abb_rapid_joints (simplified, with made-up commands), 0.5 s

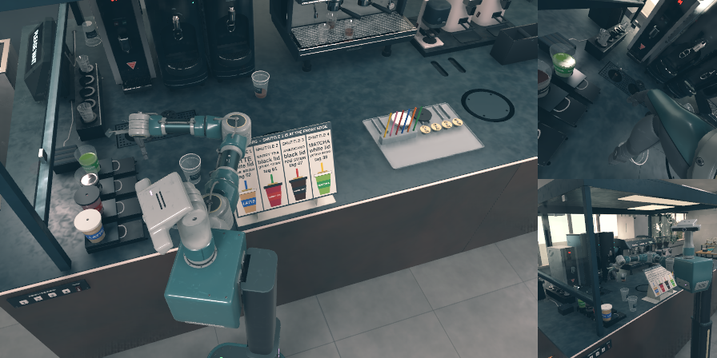R joints 85 94 -83 103 55 -82 77, 435 -569 267, 1 1 -100, 41 -91 -1, 96, tips 15 -12 123, 24 105 124, 6 107 125, -10 40 66, -21 39 59. Torso joints 849. Base. Camera -186 501 1438, 9 -64 -77, -99 -13 0
MoveAbsJ [84.9,93.9,-82.5,102.9,55.2,-82.4,77.1], v10, fine, tool0;
g_MoveTo 96.0;
Set_thumb [14.8,-12.2,122.9];
Set_index [24.3,105.4,124.2];
Set_middle [6.2,106.6,125.2];
Set_ring [-9.6,40.4,65.9];
Set_little [-21.2,39.4,59.3];
Set_torso [848.5];
Set_base [0.0,0.0,0.0];

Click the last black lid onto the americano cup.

MoveAbsJ [84.7,95.8,-81.8,102.6,55.2,-84.0,77.8], v50, fine, tool0;
Set_middle [6.5,107.1,125.0];
Set_ring [-9.7,40.5,65.1];
Set_little [-21.3,38.8,58.6];
